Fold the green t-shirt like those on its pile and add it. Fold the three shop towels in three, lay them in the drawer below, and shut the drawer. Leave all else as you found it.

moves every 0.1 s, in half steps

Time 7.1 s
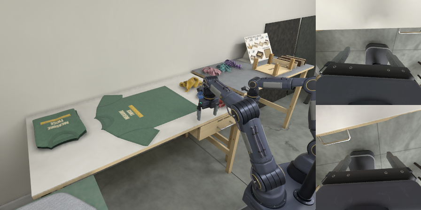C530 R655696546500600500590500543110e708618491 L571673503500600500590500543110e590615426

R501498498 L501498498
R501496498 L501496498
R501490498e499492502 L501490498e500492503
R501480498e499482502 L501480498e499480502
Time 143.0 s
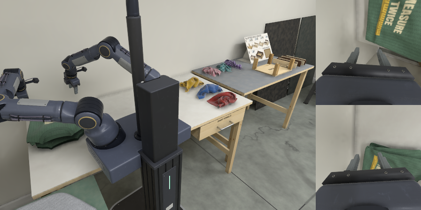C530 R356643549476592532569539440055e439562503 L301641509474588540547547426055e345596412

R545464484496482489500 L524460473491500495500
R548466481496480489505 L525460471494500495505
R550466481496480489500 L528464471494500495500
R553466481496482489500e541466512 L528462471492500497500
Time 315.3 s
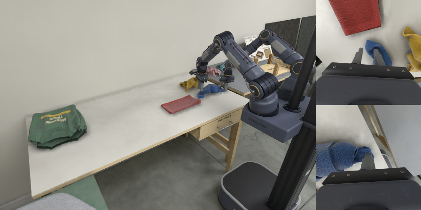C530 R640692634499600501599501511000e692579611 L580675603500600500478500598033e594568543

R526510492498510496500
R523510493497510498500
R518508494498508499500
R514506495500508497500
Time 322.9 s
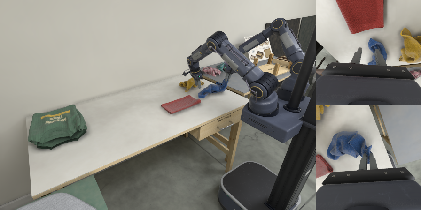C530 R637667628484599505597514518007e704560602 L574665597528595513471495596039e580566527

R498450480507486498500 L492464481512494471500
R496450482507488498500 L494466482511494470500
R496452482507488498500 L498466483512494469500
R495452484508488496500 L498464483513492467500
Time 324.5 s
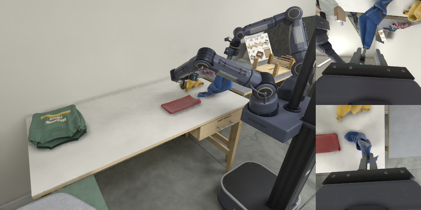C530 R627625612486597521585500553007e708543584 L575635581582520553446499584042e558579493

hold
hold
R503500500
hold
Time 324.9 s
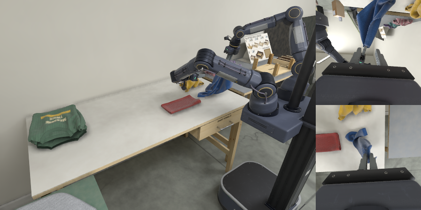C530 R627624611486597521584500554007e708543584 L575634581583517554446500584042e558580492

hold
R504498498502498501500
hold
hold
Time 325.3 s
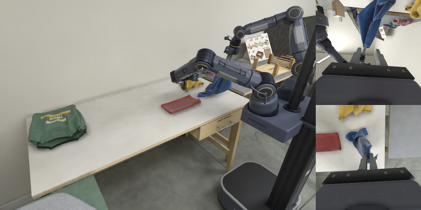C530 R627624611486597522584500555007e709542583 L575634581583517553446500584042e558580492

hold
hold
hold
hold
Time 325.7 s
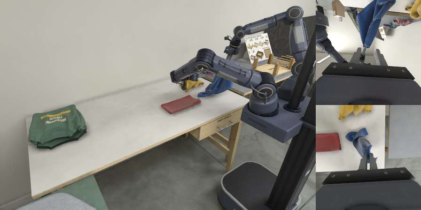C530 R627624611486597522584500555007e709542583 L575634581583518553446500584042e558580492

hold
hold
hold
hold
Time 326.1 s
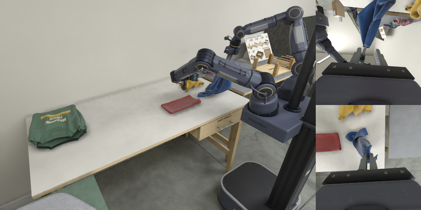C530 R627624611486597522584500554007e709542583 L575634581583518553446500584042e558580492

hold
hold
hold
hold
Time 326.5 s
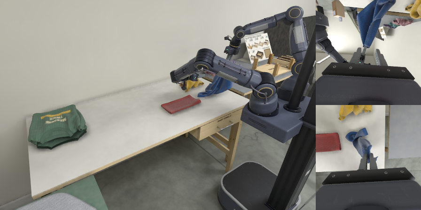C530 R627624611486597522584500554007e709542583 L575634581583518553446500584042e558580492

hold
hold
hold
hold
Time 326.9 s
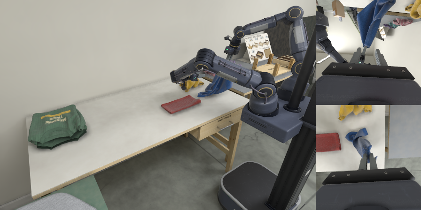C530 R627624611486597522584500554007e709542583 L575634581583518553446500584042e558580492

hold
hold
hold
hold
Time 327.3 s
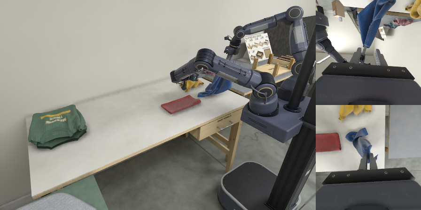C530 R627624611486597522584500554007e709542583 L575634581583518553446500584042e558580492

hold
hold
hold
hold
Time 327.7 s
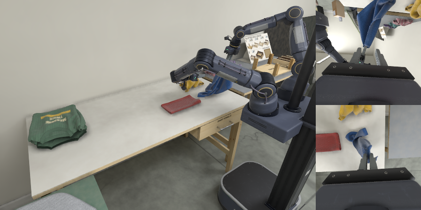C530 R627624611486597522584500554007e709542583 L575634581583518553446500584042e558580492

hold
hold
hold
R504468495501492498500 L504494501501502498500
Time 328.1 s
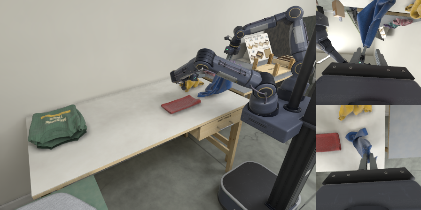C530 R627623611486597522583500555007e709542583 L575634581583517553446500584042e558580492

R506438492501486498500 L506492505
R509426489501482498500 L508490506500504500500
R510428490501482498500 L508490506500504500500
R507430491501482498500 L508492506
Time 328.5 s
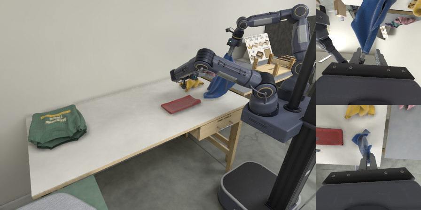C530 R628607609484597521576498565007e713540580 L576632582584516551448500585042e558580494

R507432491501482498500 L509492505501502498500
R509434489501482498500 L508490503501504498500
R509436489503482500500 L506490505500504500500
R507442491501482498500 L508490506500504500500
